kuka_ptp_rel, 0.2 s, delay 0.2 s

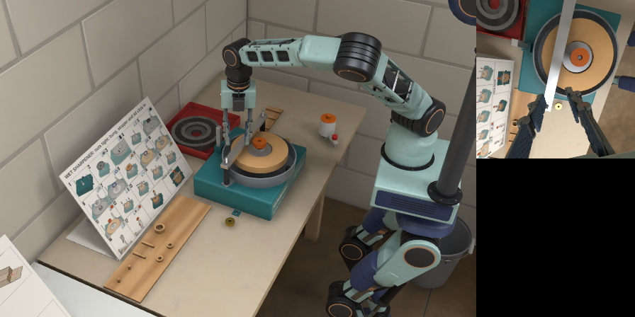R joints -58 45 -69 100 45 67 45, 512 93 1014, 1 0 -100, -94 -35 -1, 42. Torso joints 381. Base. Camera 90 1328 2032, 25 -72 -64, -95 -33 1

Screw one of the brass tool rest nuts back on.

PTP_REL {A1 -0.50, A2 -0.54, A3 6.13, A4 -0.60, A5 -1.86, A6 -3.11, A7 -18.06}
